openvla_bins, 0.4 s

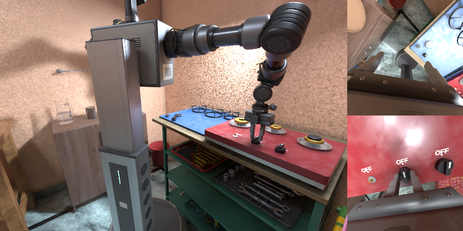R 385 101 745, 3 95 30, 61 22 -76, 29. L -169 -380 1372, 2 95 30, 93 9 -36, 110. Base. Camera 436, -2 -95 -30

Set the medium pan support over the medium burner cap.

137 99 135 128 146 133 43 128 128 128 128 128 128 255 128 128 128
